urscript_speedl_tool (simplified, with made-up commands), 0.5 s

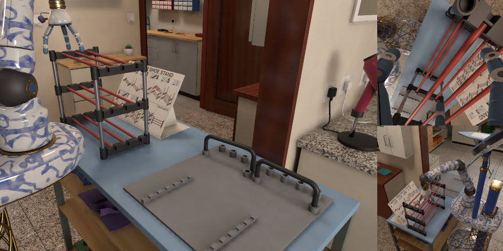R -498 190 1208, 6 100 -4, 74 -2 67, 139, tips 0 -77 148, 68 39 148, -67 39 148. Base. Camera 1366, 1 40 92, 100 -2 0

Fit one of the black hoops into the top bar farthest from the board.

speedl(in_tool([-0.033, 0.018, -0.006, 0.00, 0.00, 0.00]), a=5)
rq_move(21)
set_thumb([0.000, 0.022, -0.001])
set_index([-0.013, -0.007, -0.001])
set_middle([0.013, -0.008, -0.001])
set_base([0.000, 0.000, 0.000])
